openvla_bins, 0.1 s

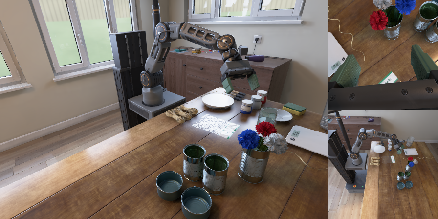R 292 -82 668, 19 93 -31, -97 15 -17, 94. Camera 1284, -5 -88 -47

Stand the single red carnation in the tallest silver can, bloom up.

done
